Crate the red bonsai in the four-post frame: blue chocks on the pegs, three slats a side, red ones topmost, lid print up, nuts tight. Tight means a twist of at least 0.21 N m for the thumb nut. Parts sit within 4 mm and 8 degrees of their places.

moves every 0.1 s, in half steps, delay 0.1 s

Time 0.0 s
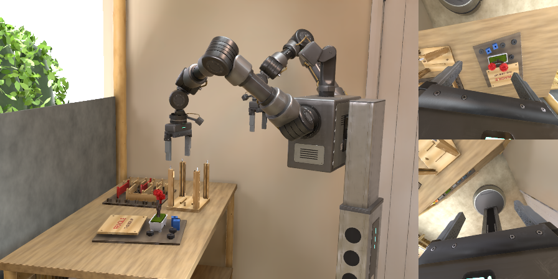C509 R557574788500600500553500585110e606474821 L473589693500600500447500415110e510495647

hold
L500490500
L500476500e501502491
L500474500e500506489
L502486499
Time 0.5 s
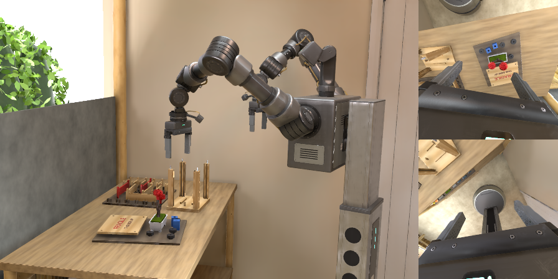C509 R557574788500600500553500585110e606474821 L473586693500600500447500415110e510495646

hold
hold
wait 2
B500500499
B500500493
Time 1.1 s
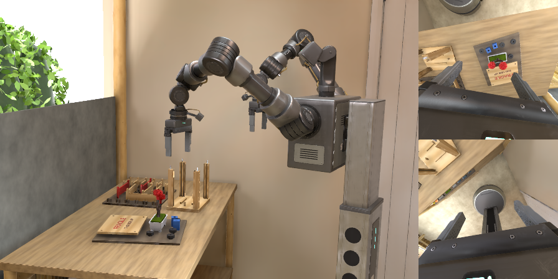C509 R557574788500600500553500585110e606474821 L473585693500600500447500415110e510495645

B500500483
B500500470
R501500504 L500498506 B500500459
R504500505 B500500449
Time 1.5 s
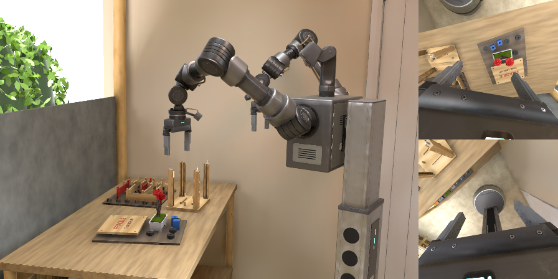C509 R562574793500600500560500580110e614474822 L471585705500600500441501420110e504495655

B500500440
L501500502 B500500432
B500500427
B500500423
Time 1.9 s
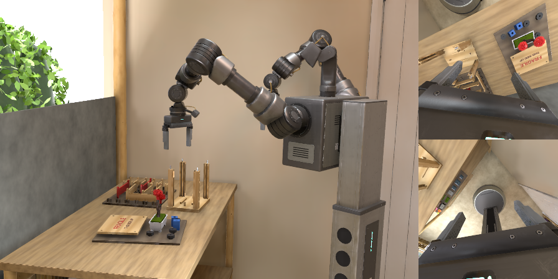C509 R578574805500600500574500567110e634474823 L471585736500600500426500433110e494495681

L503498501 B500500421
R503500501 L503498501 B500500421
B500500422
B500500425
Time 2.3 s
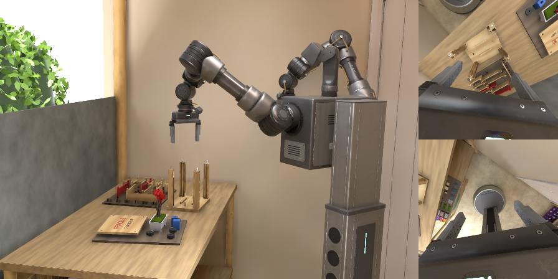C509 R598574814500600500588500548110e658474819 L479585773500600500412500452110e488495714

B500500431
B500500437
B500500445
L499500498 B500500454
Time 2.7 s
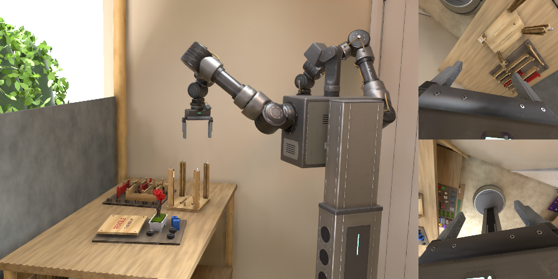C509 R615574818500600500595500532110e672474814 L490585798500600500405500468110e488495735

R497500499 B500500464
L499500496 B500500476
B500500488
R497498497 L496500495
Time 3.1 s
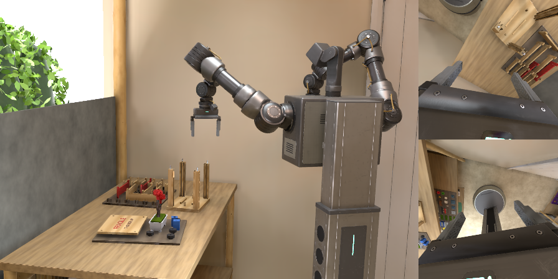C509 R624574819500600500597500523110e682474808 L498585811500600500403500477110e490495751

hold
hold
hold
hold
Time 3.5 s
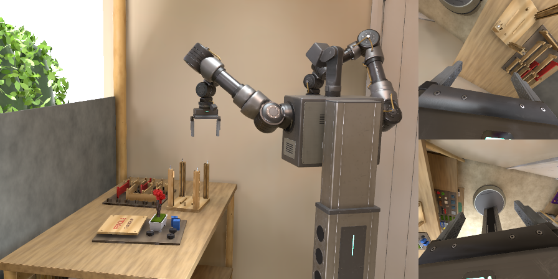C509 R624574819500600500597500523110e682474808 L497585811500600500403500477110e490495751

R500502500
R500512500e500512500 L500512500e500512500
R500528500e500528500 L499528498e500528500
R500544500e501542502 L500546500e498544501
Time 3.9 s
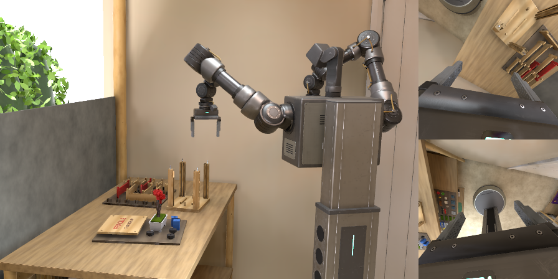C509 R624576819500600500597500523110e682477808 L497588811500600500403500477110e490498751

R500552500e498548505 L501552502e498548501
R500552500e498548505 L501552502e499548503
R502546499e500544500 L500546500e500544500
R502532499e503538492 L501532497e503540497
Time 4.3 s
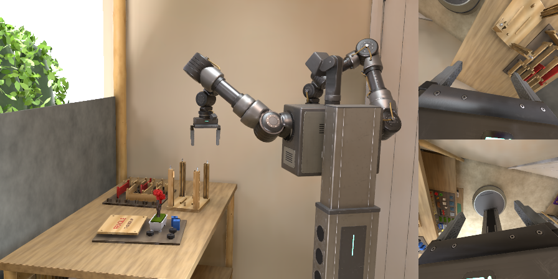C509 R624587819500600500597500523110e681486809 L497598811500600500403500477110e490507752

Re505522492 L501514497e503522497
hold
hold
R500502500
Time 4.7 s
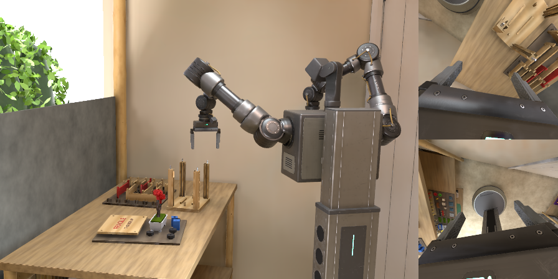C509 R624588819500600500597500523110e682489808 L497600811500600500403500477110e490510751

hold
L500500500500500500460
L495500498498506501460
L485500493499518503460
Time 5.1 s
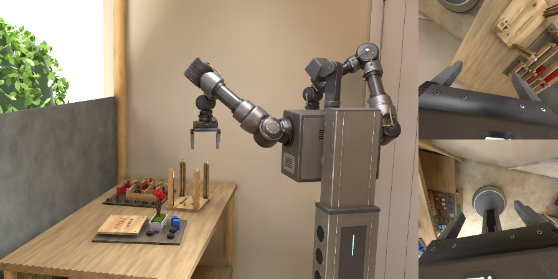C509 R624589819500600500597500523110e682489808 L497600811500600500403500477110e490510751

L473500491497528503500
L466500489496534506473
L463500488496538506500
L463500488496540506500
